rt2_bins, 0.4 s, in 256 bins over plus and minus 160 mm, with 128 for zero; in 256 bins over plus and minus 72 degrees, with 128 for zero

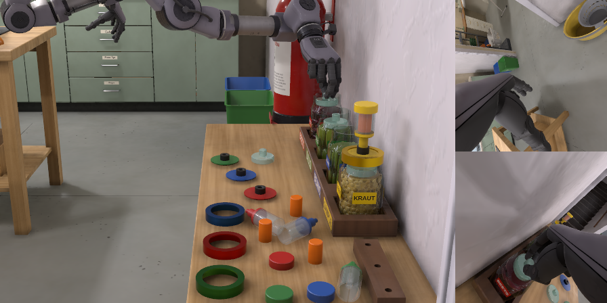R 545 -488 138, -2 -13 -99, -14 -98 13, 9, tips 15 35 123, 21 58 125, 5 60 125, -12 43 56, -28 40 51. L 274 436 180, -48 48 -73, -87 -29 39, 96, tips 15 12 123, 26 -105 124, 5 -106 125, -16 -106 122, -40 -102 103. Base. Camera -376 -1706 507, 44 84 -33, 88 -47 0

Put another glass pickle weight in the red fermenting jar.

0 128 129 125 125 128 128 255 128 127 129 128 128 128 128 128 128 128 128 128 128 128 128 128 128 128 128 128 128 0 128 128 128 128 128 128 128 128 128 128 128 128 128 128 128 128 128 128
